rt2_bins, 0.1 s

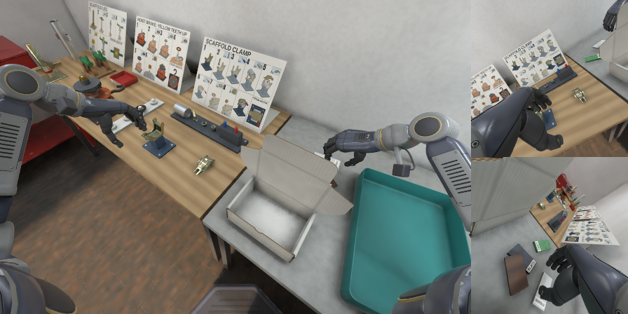R 501 -328 122, 19 -5 -98, 46 89 4, 41, tips 15 19 124, 21 75 125, 4 75 125, -13 75 122, -28 78 109. L 522 301 214, -6 -17 -98, -81 58 -5, 64, tips 15 -8 125, 21 -86 125, 4 -86 125, -12 -87 122, -27 -89 109. Base. Head 0 50. Camera 110 0 612, 64 0 -77, 0 -100 0

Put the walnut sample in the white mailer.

0 125 130 124 138 132 115 85 128 127 128 128 128 128 128 129 128 128 128 128 128 128 128 128 128 128 128 128 128 86 128 128 128 128 128 128 128 128 128 128 128 128 128 128 128 128 128 128 128 128
